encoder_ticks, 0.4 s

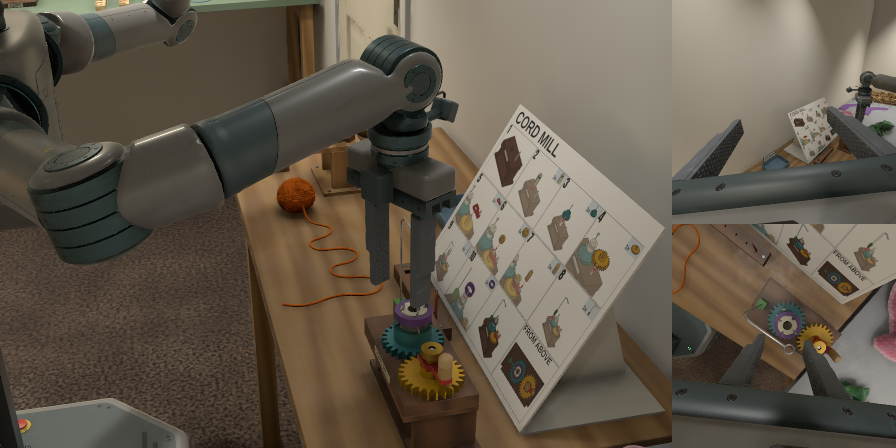R joints 117 70 -103 87 -81 102 -11, 561 -560 181, 1 1 -100, 48 -88 0, 58. L joints 73 53 -16 139 -102 67 45, 500 159 469, 68 -73 -7, -72 -68 12, 128. Torso joints 570. Base. Camera 320 -1430 727, 17 87 -46, 98 -20 -2
3381,2840,877,3040,1126,3210,1924,58,2883,2649,1861,3629,892,2806,2563,128,570,0,0,2048

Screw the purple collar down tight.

3418,3029,934,3206,1118,3122,1986,58,2883,2649,1861,3630,892,2807,2564,128,570,0,0,2048
